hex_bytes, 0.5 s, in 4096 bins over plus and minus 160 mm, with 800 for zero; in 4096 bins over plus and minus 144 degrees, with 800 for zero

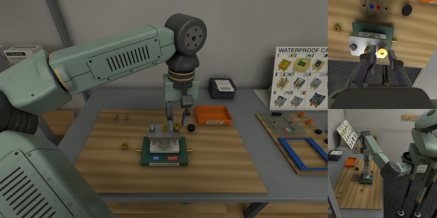R 41 327 344, 0 100 0, 99 0 11, 29. Base. Head 0 39. Camera 1357, 0 63 78, 100 0 0

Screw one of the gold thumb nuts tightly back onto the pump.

8068017FE7FF801475C10800800800800800
